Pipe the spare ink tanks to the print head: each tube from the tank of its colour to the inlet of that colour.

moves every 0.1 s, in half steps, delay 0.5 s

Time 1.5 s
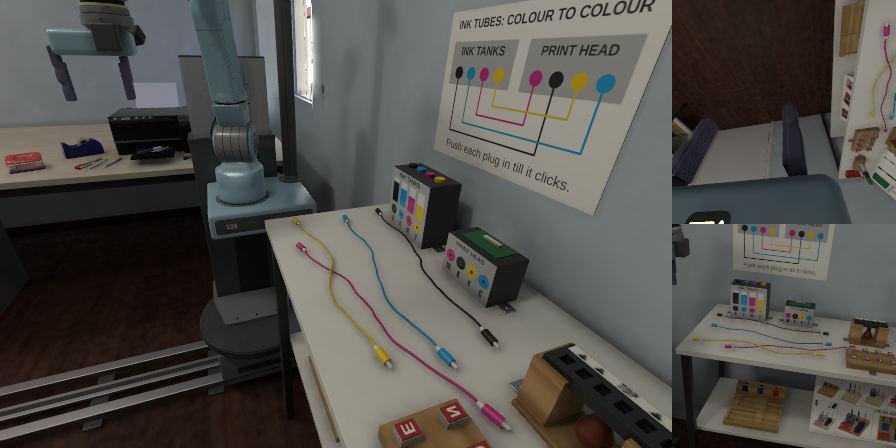C526 R414517392499600500594501534072e425460472

hold
R510504506498494499500
R526510514495486497494
R548520525493474496500
R569530536490462494493
R584538546487452491500
R592542551485448489494
R598544551484444487500
R600544551486444485494
R598544551490444484500
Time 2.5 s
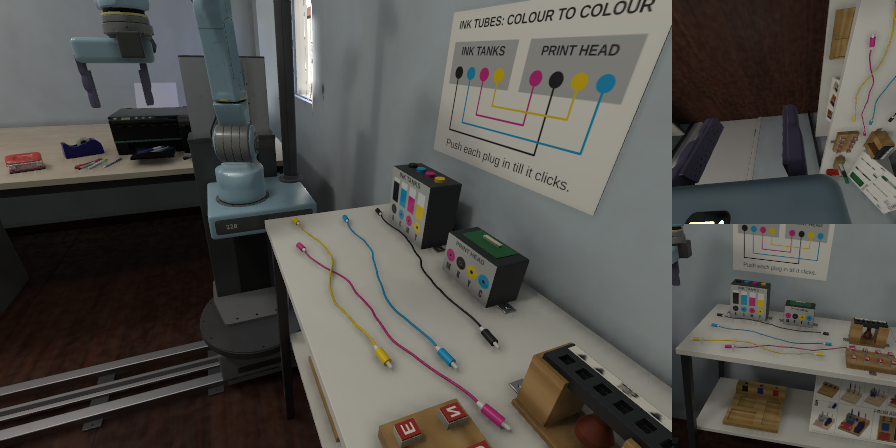C526 R424522397503600495586500551060e426458480

R596542552492444484493
R598544551493444481500
R595544550495444481494
R597544547497444480500
R596542545499446480493
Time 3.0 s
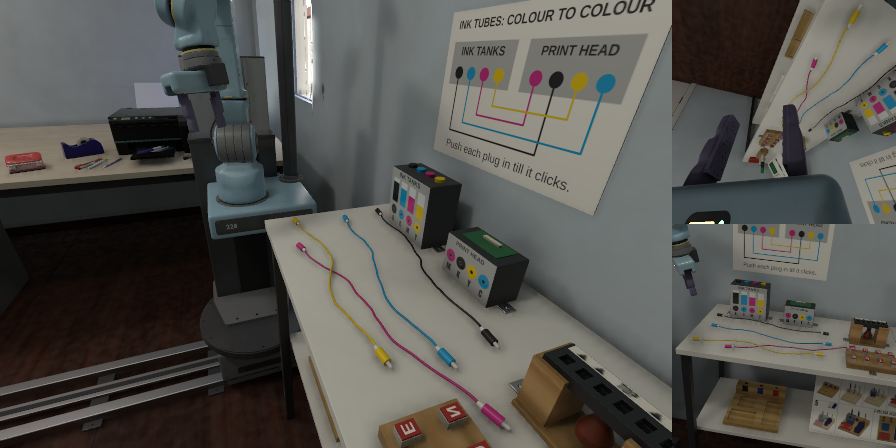C526 R450534411520597489549500587048e426457492

R592542544501446481500
R585538542502450483494
R568530532503462487500
R547520521502474491500
R528510511502484493500
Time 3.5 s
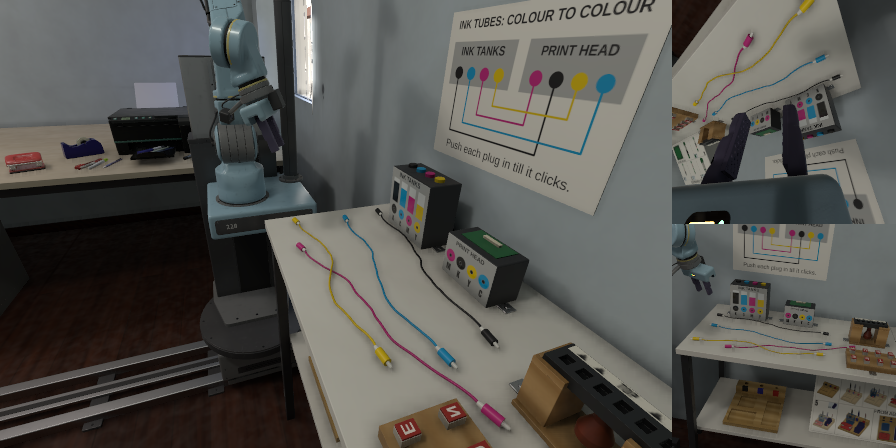C526 R476546425540592501497500600029e428457489

hold
hold
R500502500500500500540
R505506503497492505540
R508510508495484512540
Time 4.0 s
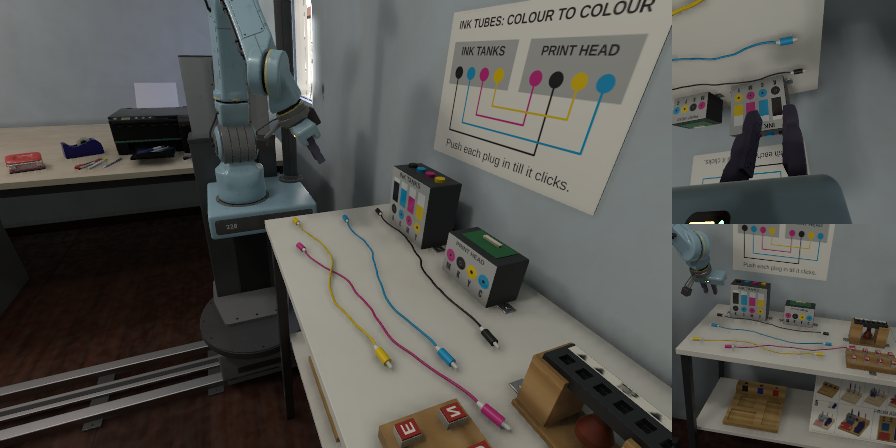C526 R492553433546587517465500594023e434459479

R514518515490472519540
R520524522488460524500
R525528527482452527500
R526530528478450526500
R526530528475450525500
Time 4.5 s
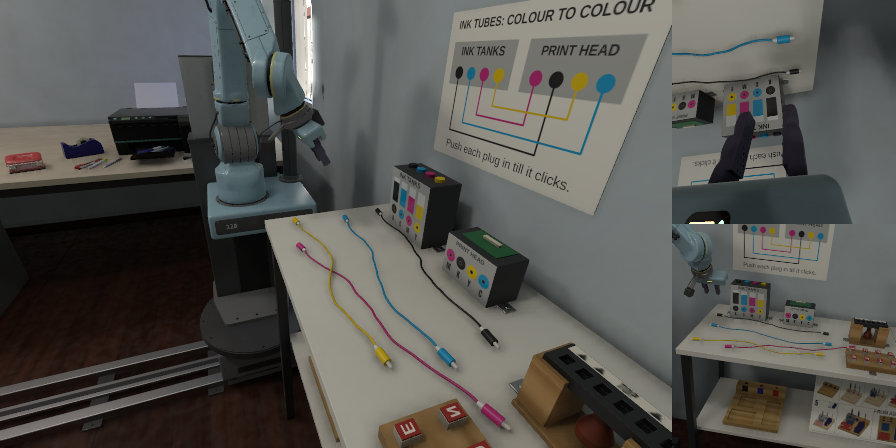C526 R493554434542589519459500591043e435459478

R526532528473450523500
R526532528470448520500
R526532528467448517500
R524530529467450515500
R526530528466450511500
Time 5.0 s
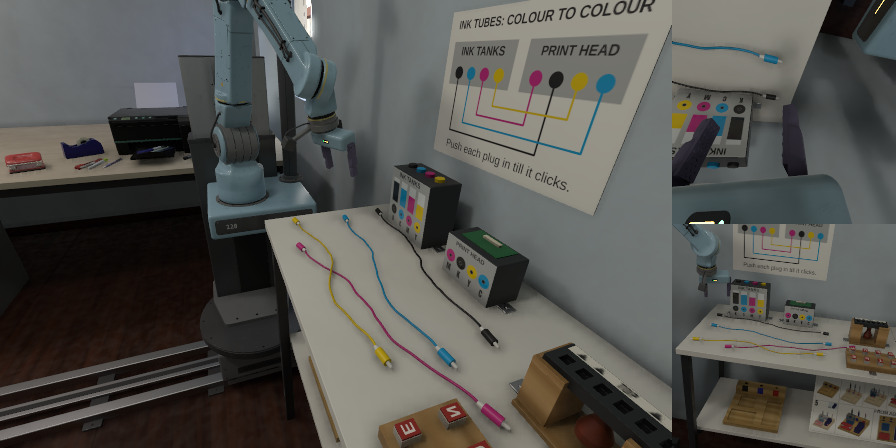C526 R500562441512598513424500565071e444461474

R528532528465450507500
R525532527464450505500
R523530527467452500500
R522528523470456497500
R520534513474462496500
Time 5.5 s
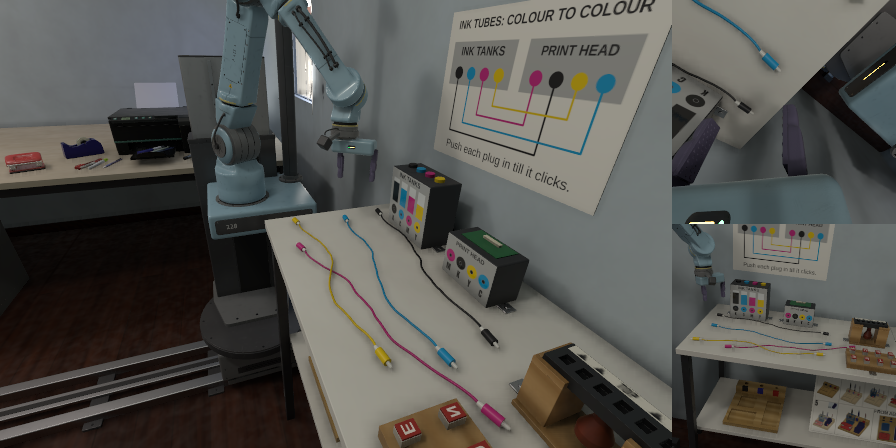C526 R507571449497599483402501522071e454463476

R519540501479472497500
R514540492487484497500
R509536485496492499500
R503522487
hold
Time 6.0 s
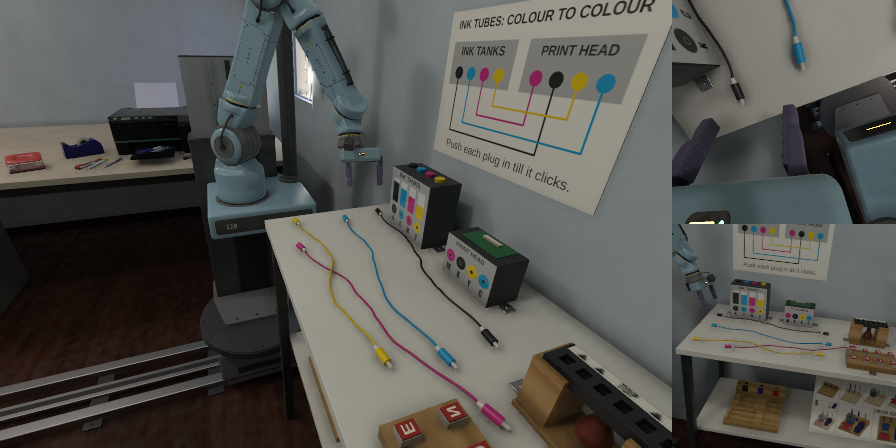C526 R513580455510589456402500479071e465465483

R500500500500500498500
hold
hold
R503510497500502500500
R504520491500506500500
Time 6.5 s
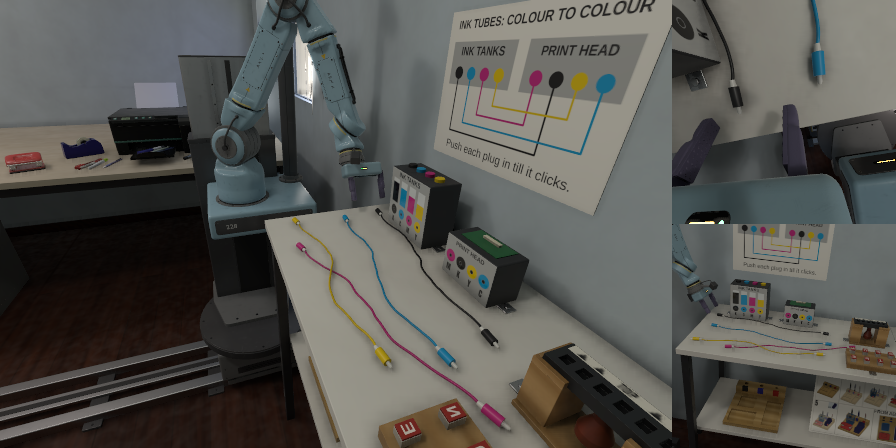C526 R516587453514587452404500471071e473469483

R504528484500506500500
R504530483500504500500
R504526484
R501518489
R501510496
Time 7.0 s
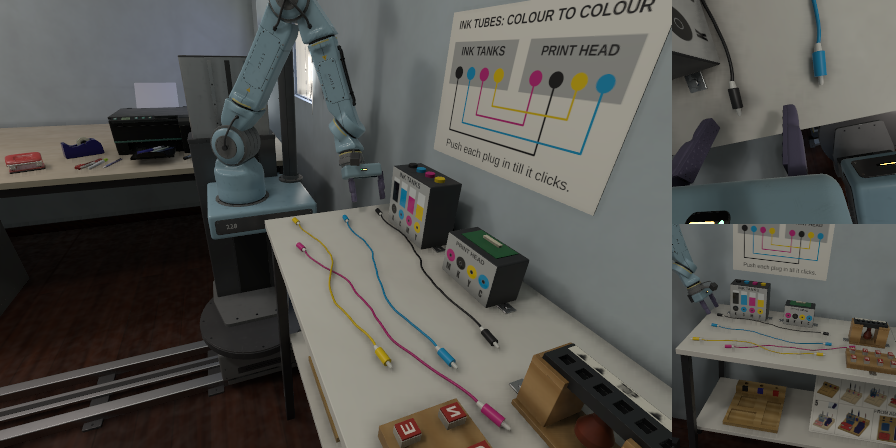C526 R516589452514587452404500473071e476471482

hold
hold
hold
R496500501500508500491
R494502501500514500479
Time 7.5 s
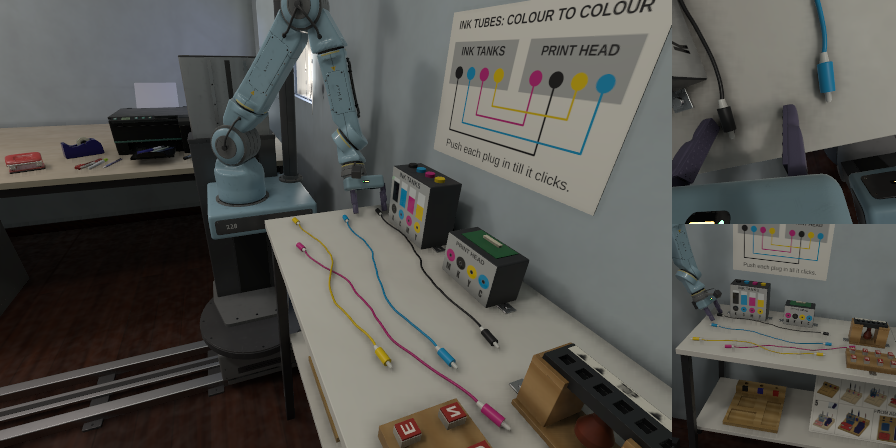C526 R517595449513587452403500475071e482475480

R494502501500516500500
R493502498500520502476
R492500494504522501500
R494502491511522501487
R496502491521518501500
R498502490529514501495
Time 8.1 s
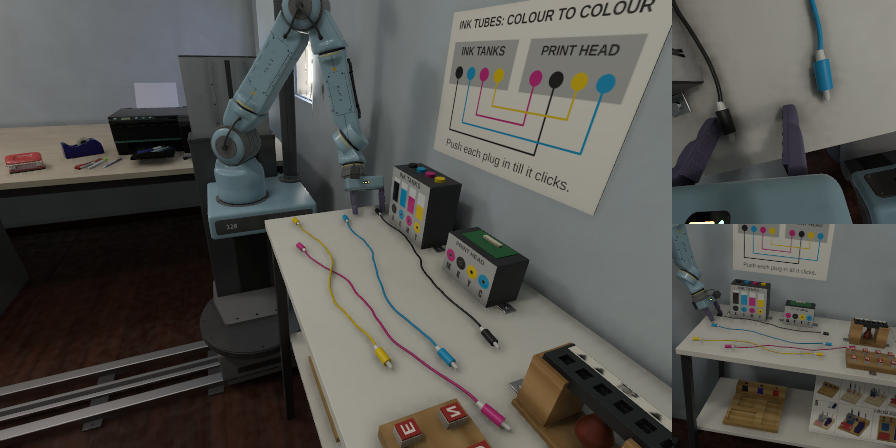C526 R516596449510587451402500481055e482475480

R498504490533510500500
R499504494535506499500
R499504494537506499500
R500504492537506499496
R500502494536504497500
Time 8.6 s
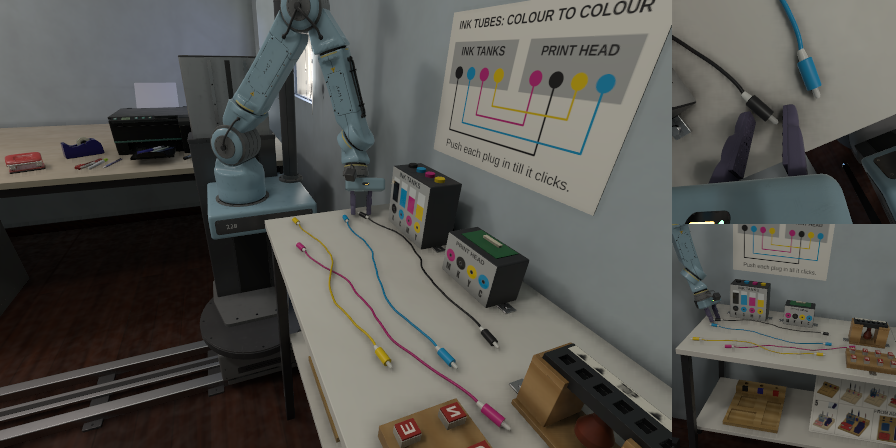C526 R515596447500592460400500500029e479475472

R499502496536502497497
R499500496536502497500
R499498496536504497500
R499498496534504497500
R501498496532502498500
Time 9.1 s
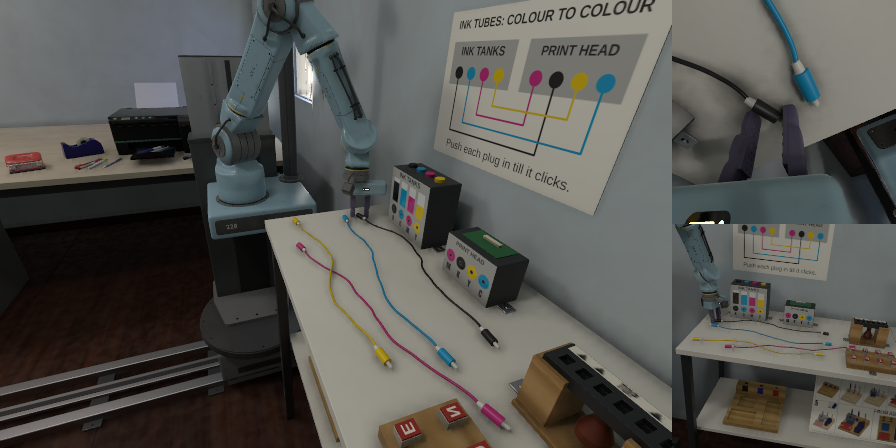C526 R514596446499600493400500506022e469477451

R501498498531500498500
R500498498530502496497
R500498498526502497509
R500500498522502498490
R500500500516500498500
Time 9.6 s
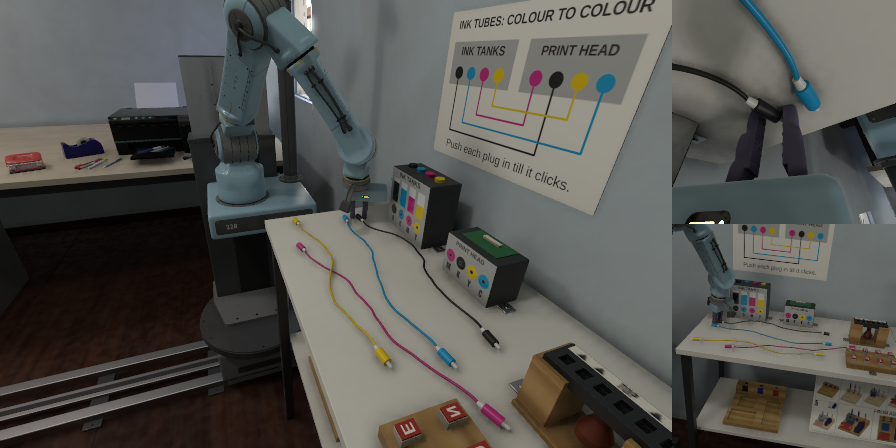C526 R514596445502597525400500508019e458486430

R500500498508500498500
R500500500502500500504
hold
R500500500500500500494
R500500498500500500482
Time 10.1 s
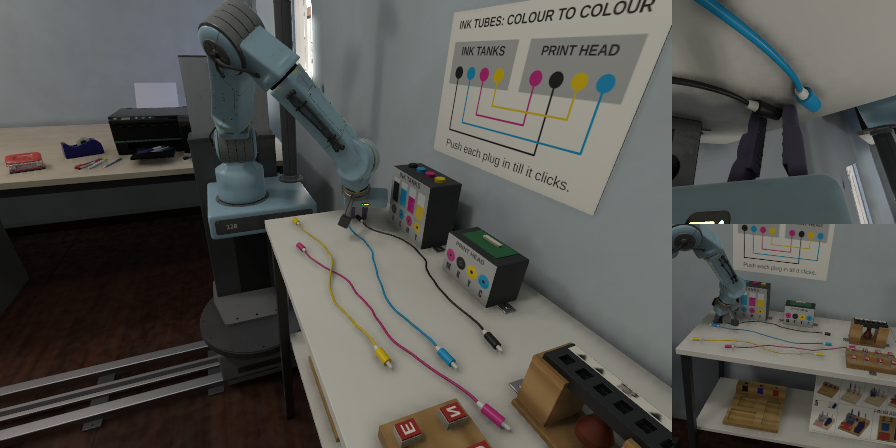C526 R514596444504588548400500509015e452496418

hold
hold
hold
hold
hold
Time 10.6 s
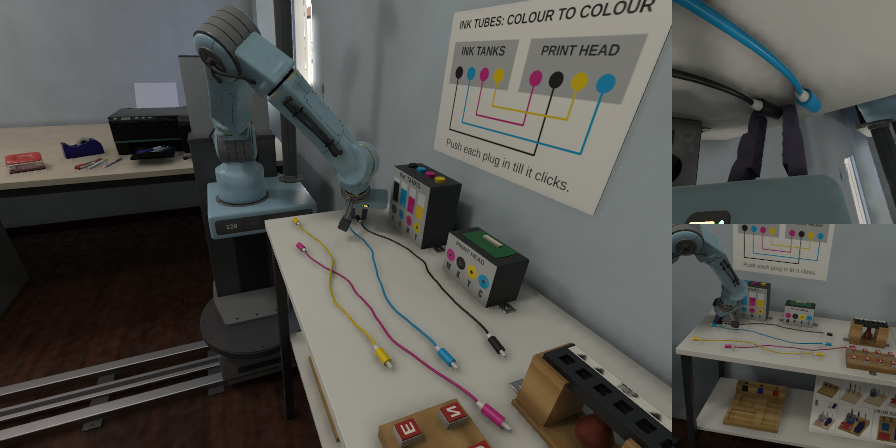C526 R514596444505587550400500509016e451496417

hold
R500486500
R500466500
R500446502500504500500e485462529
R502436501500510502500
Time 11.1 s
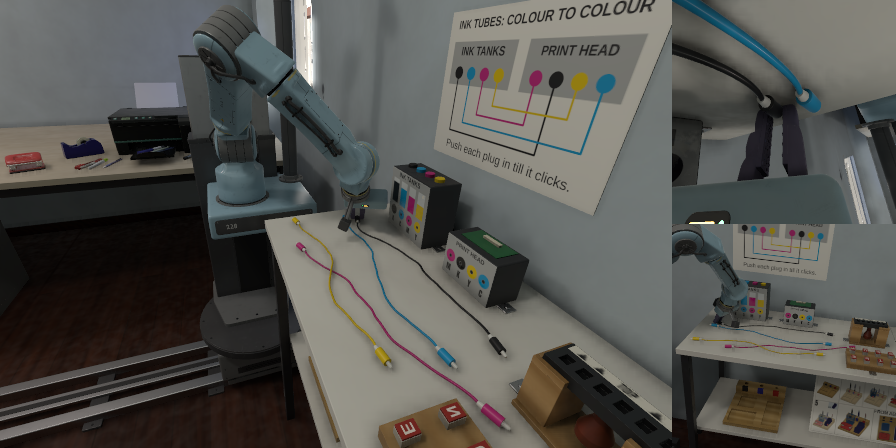C526 R514595444505587550400500509012e451496417

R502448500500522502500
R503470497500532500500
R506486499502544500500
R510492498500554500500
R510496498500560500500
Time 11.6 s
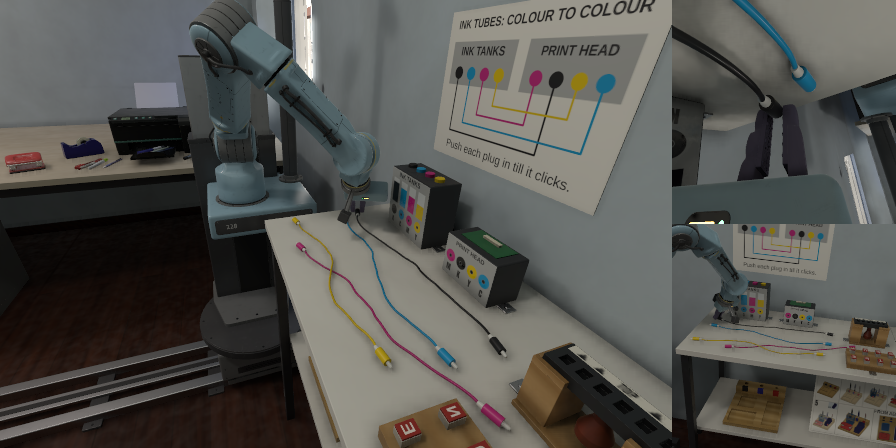C526 R514587444506587549401500511013e448489423

R510498498500562500500
R509498496500562500500
R511498495498558500500
R513498493498554500500
R514500488500548500500
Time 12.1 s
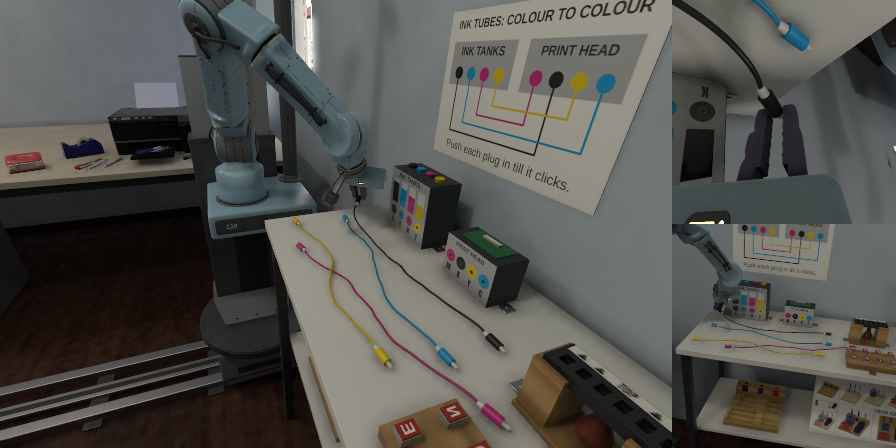C526 R516580443524587544413500548012e442482429

R520500474500536500500
R527502462500522500500
R530512463500510500500
R529522476
R524528490
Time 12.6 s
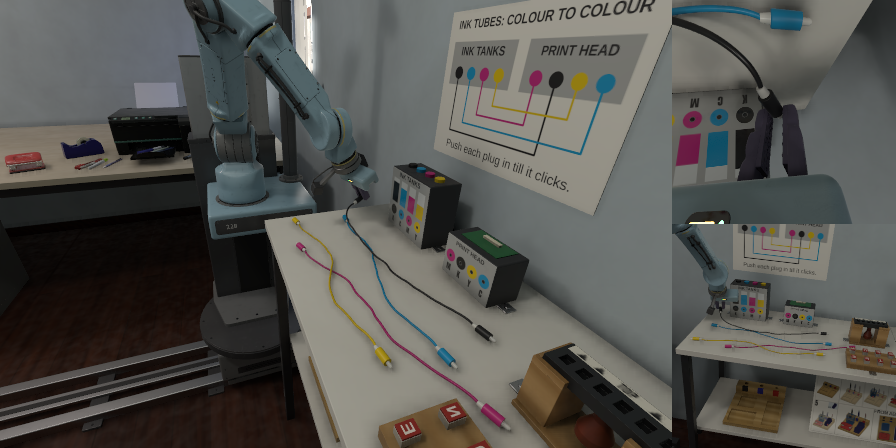C526 R519580442543587524451500587012e443475438

R516528500
R509518502
hold
hold
hold
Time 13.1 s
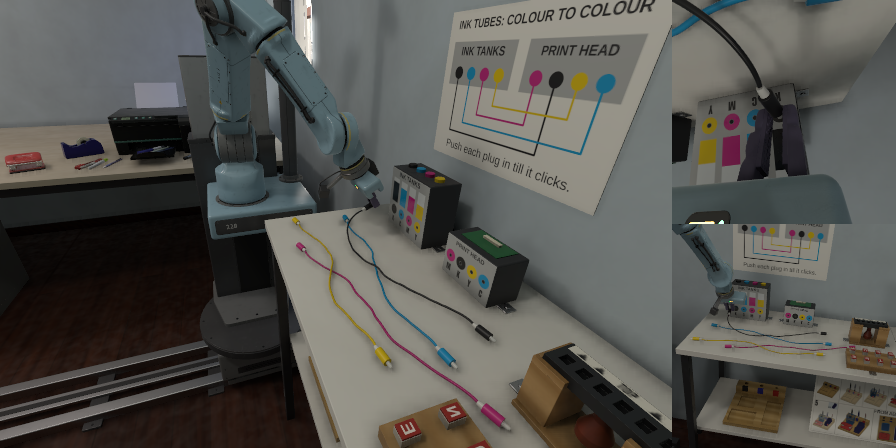C526 R526583434546587518465499594012e449479435

R489488497500502500500
R478476495500500500500
R474470496500492500500
R475476498500482500500
R479486507500470500500
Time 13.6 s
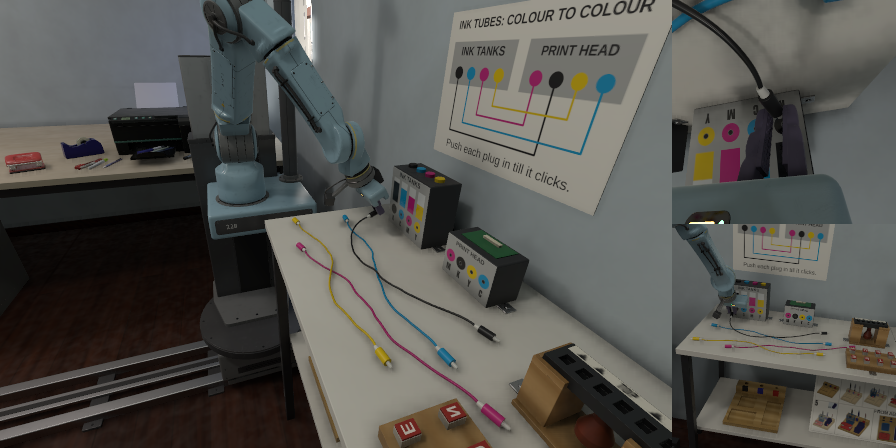C526 R528586435547587518465500594012e451481434

R483494515500456500500
R486500518500446500500e494518475
R485500520500442500500e497520474
R483500523502438500500e501522473
R481500521502438500500
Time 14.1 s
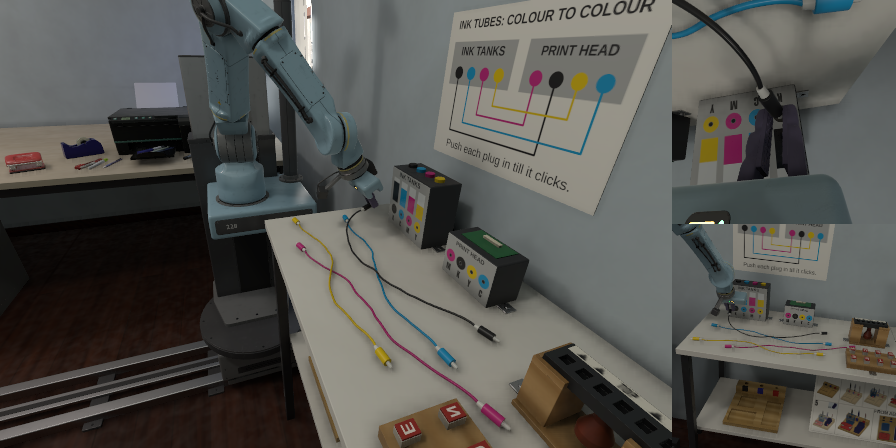C526 R522580434545587522456500590012e443478435

R485500520500440500500
R484502519500442500500
R487512516500450500500
R491524513500462500500
R496542509500478500500
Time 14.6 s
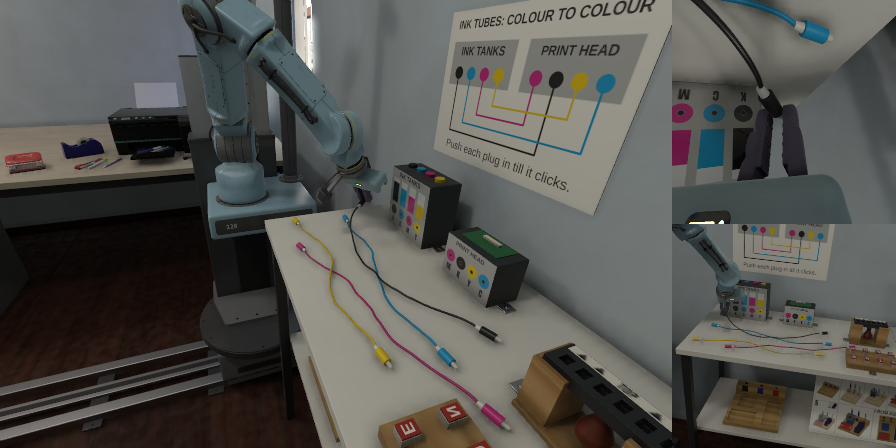C526 R518580439528587542416500555012e443483428

R497558505500490500500
R499554502500496500500
R500536500
R500518500
hold
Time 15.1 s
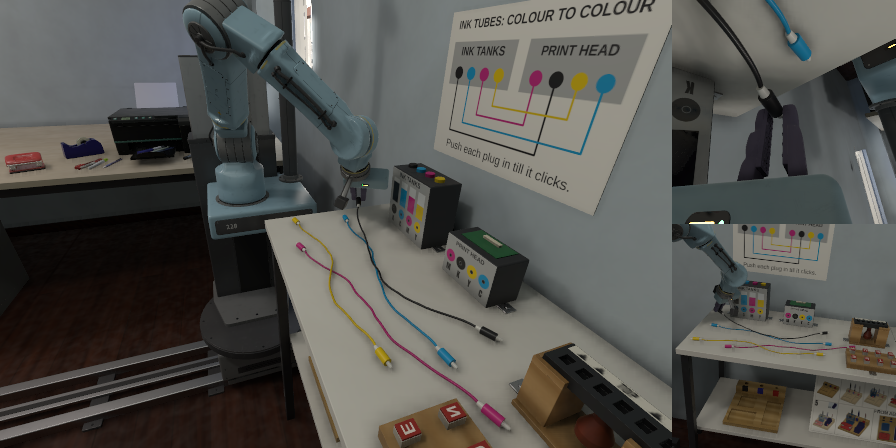C526 R514584444507587549401500513012e448490422

hold
hold
hold
R500502498500500500511
hold
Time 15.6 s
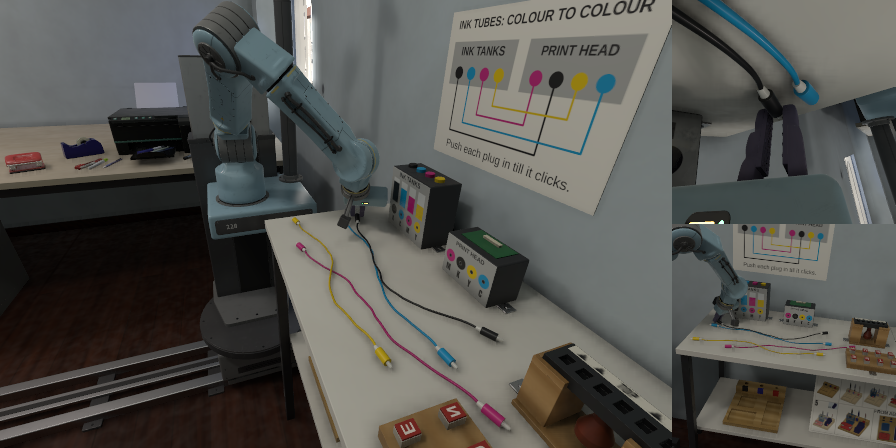C526 R514594444505587550400500510012e451495419

R500500500
hold
hold
hold
R499502496500496500500
R498504492500492500500
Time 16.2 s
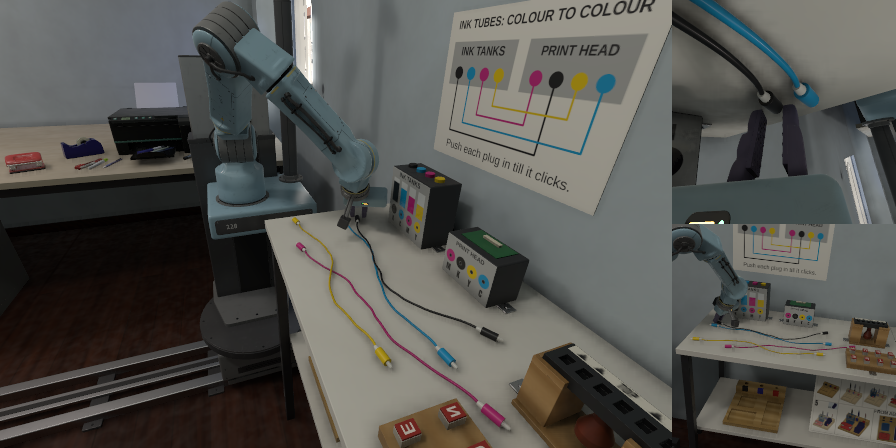C526 R514594444505587549400500510023e451495418

R498506486500490500500
R498508484500486500500
R499506488500488500500
R498504492500492500500
hold
